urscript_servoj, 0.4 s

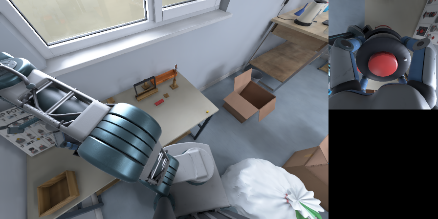R joints -94 38 3 89 1 87 65, 240 450 360, 1 1 -100, 98 -18 0, 124, tips 0 -72 158, 71 0 158, 0 72 158, -71 0 158. Torso joints 586. Base. Camera 10 154 784, 53 -8 -84, -14 -99 0
servoj([-1.6418, 0.6587, 0.0582, 1.5499, 0.0220, 1.5224, 1.1376])
rq_move(57)
set_thumb([0.000, -0.072, 0.158])
set_index([0.071, 0.000, 0.158])
set_middle([0.000, 0.072, 0.158])
set_ring([-0.071, 0.000, 0.158])
set_torso([0.586])
set_base([0.000, 0.000, 0.0000])

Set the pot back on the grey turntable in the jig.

servoj([-1.6274, 0.7862, -0.0830, 1.6976, 0.0025, 1.5247, 1.2927])
rq_move(80)
set_thumb([0.000, -0.047, 0.157])
set_index([0.031, 0.000, 0.153])
set_middle([0.000, 0.033, 0.155])
set_ring([-0.034, 0.000, 0.155])
set_base([0.000, 0.000, 0.0004])
